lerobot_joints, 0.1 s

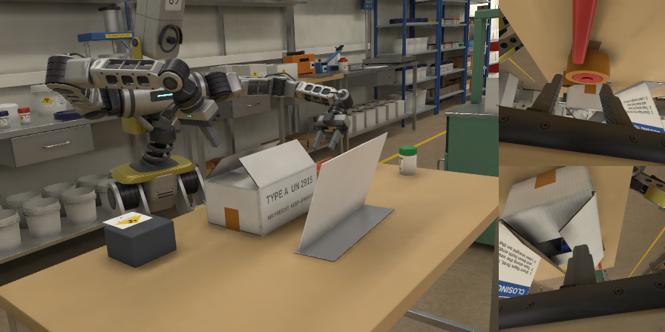R joints 113 29 -111 78 -39 70 -66, 494 -57 226, -13 51 -85, -97 -24 0, 0. L joints 117 100 -126 85 -46 80 78, 340 459 104, 22 -70 -68, 97 22 9, 56. Torso joints 350. Base. Camera 1532 -648 455, -81 54 -24, 57 82 -7
{"right_j1.pos": 112.6, "right_j2.pos": 29.2, "right_j3.pos": -111.2, "right_j4.pos": 77.7, "right_j5.pos": -39.5, "right_j6.pos": 70.4, "right_j7.pos": -66.1, "right_grip.pos": 0, "left_j1.pos": 116.9, "left_j2.pos": 100.0, "left_j3.pos": -126.2, "left_j4.pos": 84.6, "left_j5.pos": -45.7, "left_j6.pos": 80.4, "left_j7.pos": 78.2, "left_grip.pos": 51, "t1.pos": 350.0, "forward.pos": 0.0, "left.pos": 0.0, "turn_left.pos": 0.0}

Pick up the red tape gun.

{"right_j1.pos": 112.6, "right_j2.pos": 29.1, "right_j3.pos": -111.2, "right_j4.pos": 77.6, "right_j5.pos": -39.5, "right_j6.pos": 70.5, "right_j7.pos": -66.1, "right_grip.pos": 0, "left_j1.pos": 110.9, "left_j2.pos": 98.2, "left_j3.pos": -127.0, "left_j4.pos": 78.5, "left_j5.pos": -39.0, "left_j6.pos": 81.1, "left_j7.pos": 75.3, "left_grip.pos": 51, "t1.pos": 349.7, "forward.pos": 0.1, "left.pos": 0.1, "turn_left.pos": 0.0}
